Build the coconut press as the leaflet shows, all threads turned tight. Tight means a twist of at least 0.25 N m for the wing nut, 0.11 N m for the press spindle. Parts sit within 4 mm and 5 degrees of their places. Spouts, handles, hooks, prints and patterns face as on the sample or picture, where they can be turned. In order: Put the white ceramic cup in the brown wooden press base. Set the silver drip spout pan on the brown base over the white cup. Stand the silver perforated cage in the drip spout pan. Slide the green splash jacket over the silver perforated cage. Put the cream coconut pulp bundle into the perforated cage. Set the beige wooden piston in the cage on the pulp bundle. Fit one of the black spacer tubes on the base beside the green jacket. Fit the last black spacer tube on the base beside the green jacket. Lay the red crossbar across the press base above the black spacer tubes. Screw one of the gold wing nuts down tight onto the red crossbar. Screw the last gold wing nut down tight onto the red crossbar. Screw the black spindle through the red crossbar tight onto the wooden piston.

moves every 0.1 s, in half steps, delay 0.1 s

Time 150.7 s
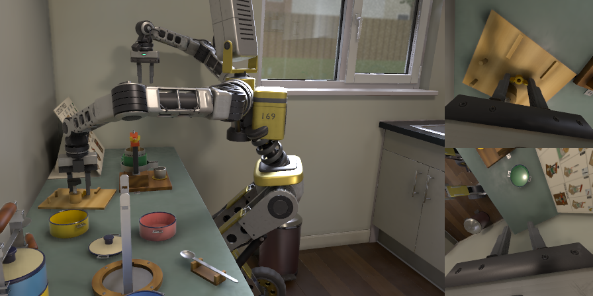C514 R418535652500600500400500502036e478501687 L388613531500600500593500537037e441533488

L500428500
L501416502500498500500
L500424504499494498500e506464501
L507436515499486498500e503466505
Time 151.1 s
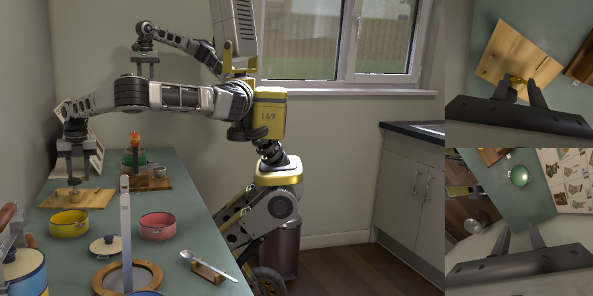C514 R418535652500600500400500502036e478501687 L388602531499600500593501537037e442527486

L517444534500476500500e501468509
L526450550500468500500
L530456559500464500500
L532462562502462499500
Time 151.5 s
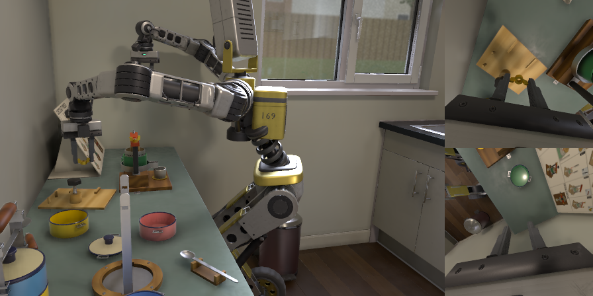C514 R418535652500600500400500502036e478501687 L391588536500600500587500550037e443520488

L534464566502464499500
L534466566500464500500
L533468567500462500500
L533468567500462500500
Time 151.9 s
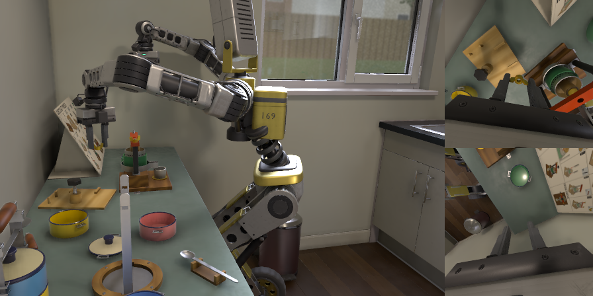C514 R418535652500600500400500502036e478501687 L399579551500600500567500574037e441515493

L535468567500464500500
L535468567500464500500e496466545
L534468566500462500500
L534470569502462499500
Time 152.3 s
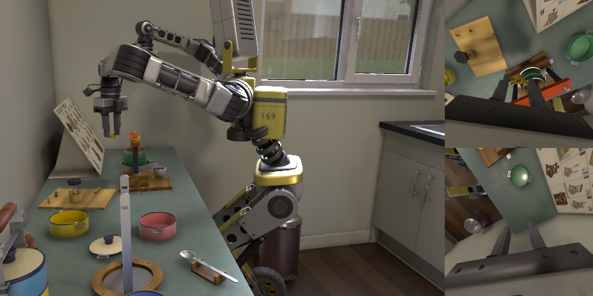C514 R418535652500600500400500502036e478501687 L406573564500600500547500588037e440508502

L534472569502464499500
L534478566500464500500
L533486564500466500500
L525498551500472500500
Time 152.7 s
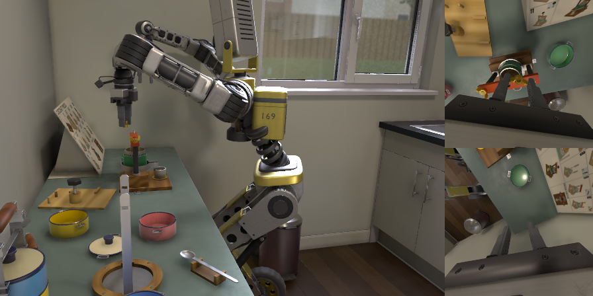C514 R418535652500600500400500502036e478501687 L415566581500600500518500598037e439503514

L515512531500480500500
L507518515500488500500
L503514505
L501506502502488499500
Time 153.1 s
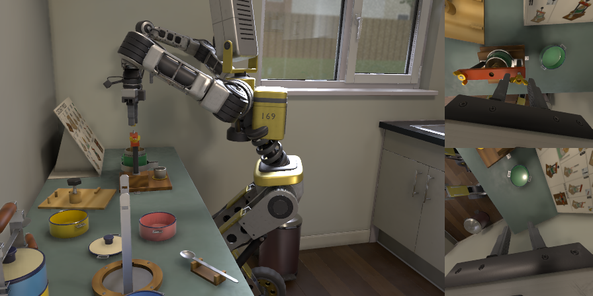C514 R418535652500600500400500502036e478501687 L419567589500600499501501600037e439501520

L500502500500468500500
L499500498500446500500e510480505
L500498500500428500500
L502498499500418500500
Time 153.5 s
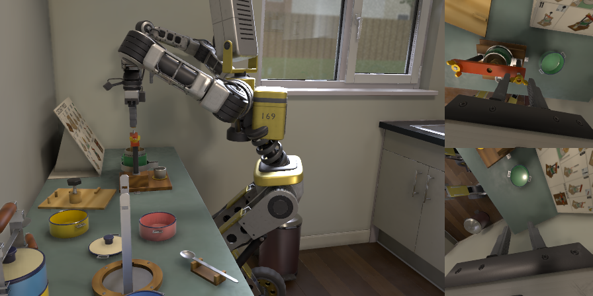C514 R418535652500600500400500502036e478501687 L419568589500600500478500598037e439500521

L500500500500414500500
L500500500500414500500
L500500500498414501500
L500500500498420501500
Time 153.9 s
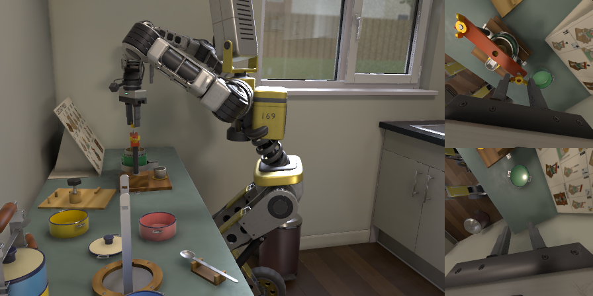C514 R418535652500600500400500502036e478501687 L419568589500600500425500566037e442495523

L500498500500432500500
L500500500500448500500
L500500500500462500500
L499500498500478500500
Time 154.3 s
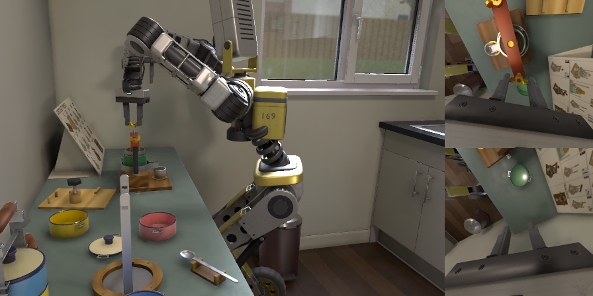C514 R418535652500600500400500502036e478501687 L419568589500600500402500520037e445492525

hold
L500500500500498500500
hold
hold
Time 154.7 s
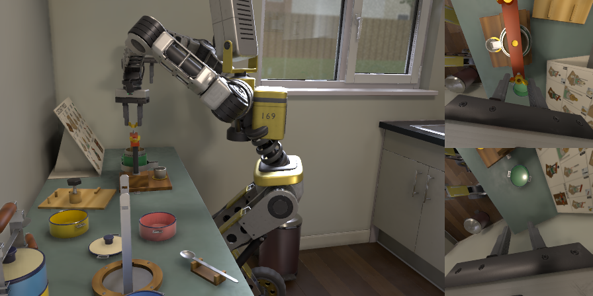C514 R418535652500600500400500502036e478501687 L419568589500600500400500510037e445491525

L501508502
L501516502
L500520500
L500520500
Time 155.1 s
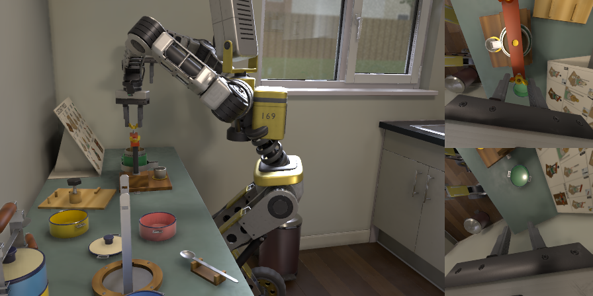C514 R418535652500600500400500502036e478501687 L419569589500600500400500510037e445492526

L500516500
L500508500
L500502500
hold
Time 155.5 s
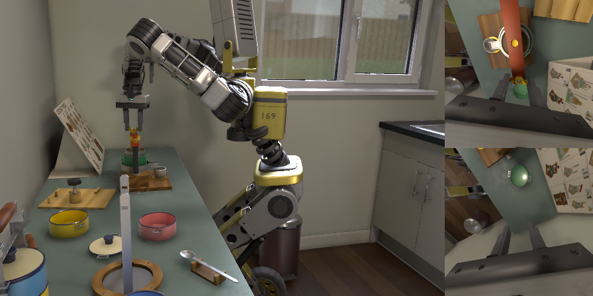C514 R418535652500600500400500502036e478501687 L419573589500600499400500510037e444493526

hold
L500502500500526500500
L500502500500556500500
L500502500502582499500
L500502500502600499500
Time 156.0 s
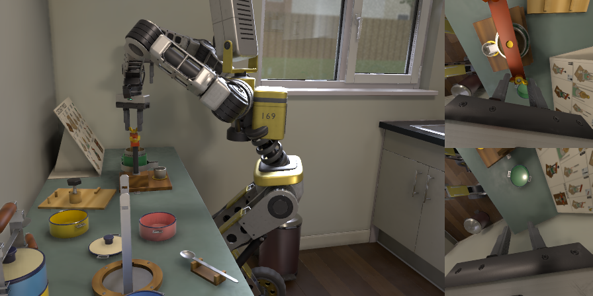C514 R418535652500600500400500502036e478501687 L419573589500600499404500529037e443494525

L500502500500608500500
L500502500500608500500
L500502500500610500500e487522491
L500502500500610500500
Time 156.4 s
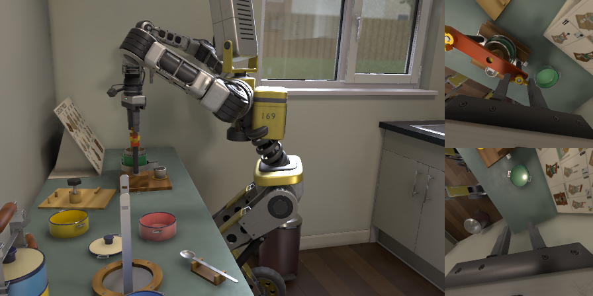C514 R418535652500600500400500502036e478501687 L419573589500600500452500588037e439500522

L500502500500608500500
L500502500500608500500
L500502500500610500500
L500502500500610500500
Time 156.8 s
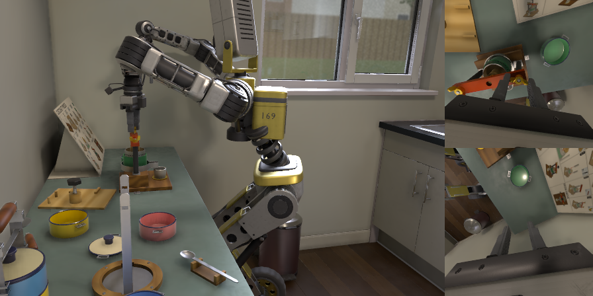C514 R418535652500600500400500502036e478501687 L419573589500600500530500595037e437505520

L500502500499608498500e493518497
L500502500499608498500
L500502500500608500500
L501502502502610499500
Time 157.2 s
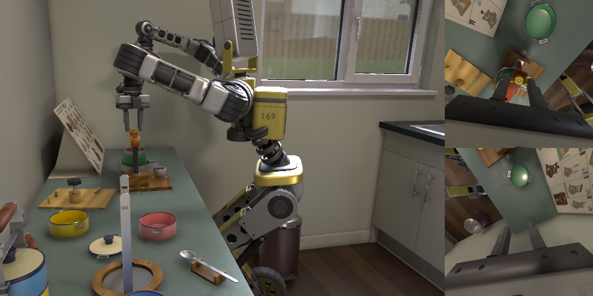C514 R418535652500600500400500502036e478501687 L419573588500600499585500552037e435509519

L501502502502610499500
L501502502500608500500e494514499
L501502502500608500500
L501502502499608498500
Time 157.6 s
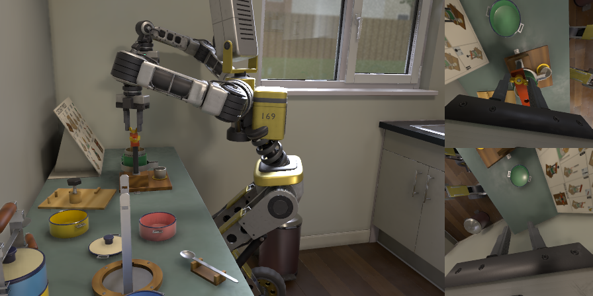C514 R418535652500600500400500502036e478501687 L419573588500600500596500474037e433514518

L501502502501608497500
L501502502501608497500
L501500502500608500500e497512499
L501500502500608500500
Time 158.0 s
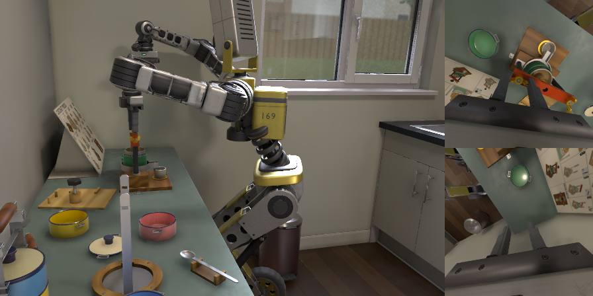C514 R418535652500600500400500502036e478501687 L419573589500600500547500412037e432518518

L501500502500608500500
L501500502500608500500
L501500502500608500500e497510499
L501500502500606500500
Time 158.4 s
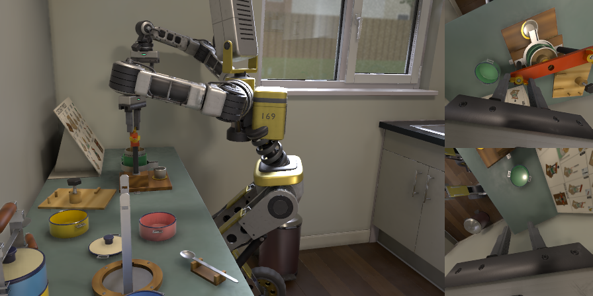C514 R418535652500600500400500502036e478501687 L419573589500600500459500409037e431521518

L500500500500590500500
L500500500500570500500
L500500500499540498500
hold
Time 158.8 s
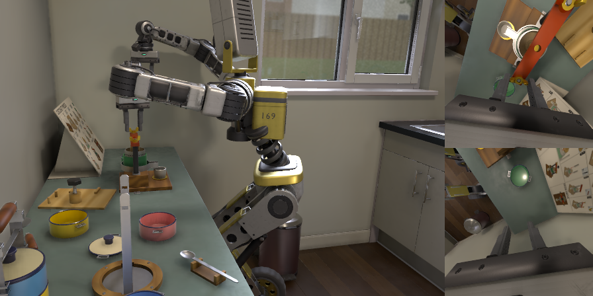C514 R418535652500600500400500502036e478501687 L419573589500600500414500449037e431523518

hold
hold
L500500500500500500510
L500500500500500500508
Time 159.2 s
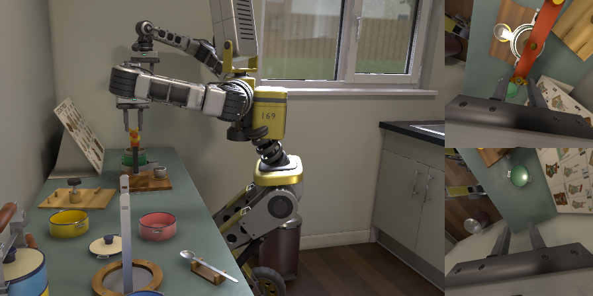C514 R418535652500600500400500502036e478501687 L419573589500600499409500460037e431523518

hold
hold
L500500500500486500500
L500502500500460500500
L500502500500434500500
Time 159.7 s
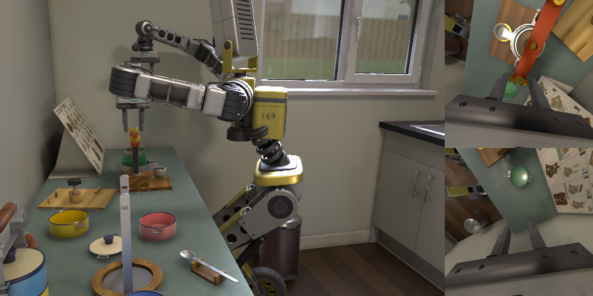C514 R418535652500600500400500502036e478501687 L419573589500600499410500456045e431523518

L500500500500412500500e503486498
L500500500501400502500
L500500500501396502500
L500500500500396500500
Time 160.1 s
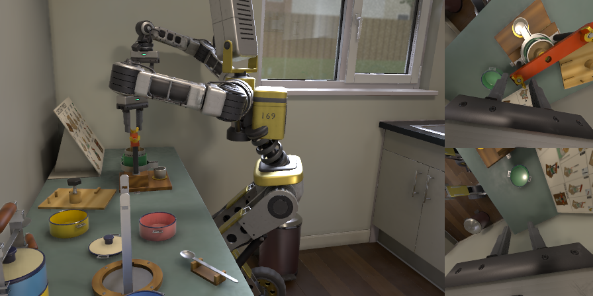C514 R418535652500600500400500502036e478501687 L419573589500600500452499412045e431521518

L500500500500394500500e504482502
L500500500500394500500
L500500500500396500500
L500502500500396500500
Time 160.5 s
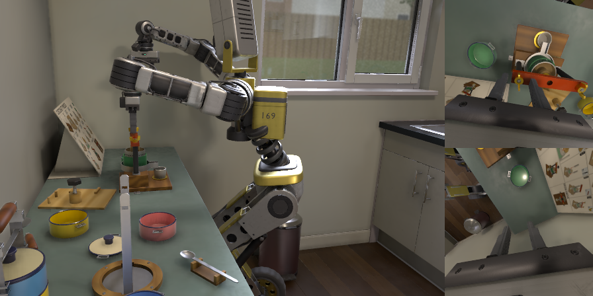C514 R418535652500600500400500502036e478501687 L419573589500600499519499402045e432518518

L500502500500396500500
L500500500500396500500e507480503
L500500500500394500500
L500500500500394500500
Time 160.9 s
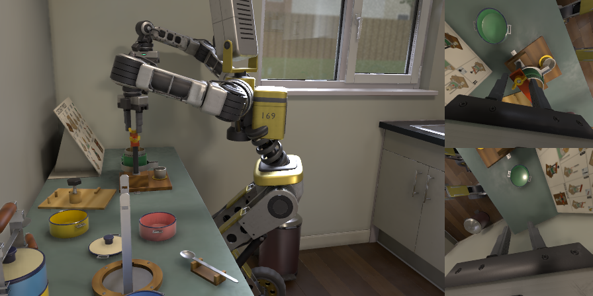C514 R418535652500600500400500502036e478501687 L419574589500600499588499452045e433515518

L500500500501396502500
L500500500500396500500
L500500500500396500500e508478505
L500502500498396501500
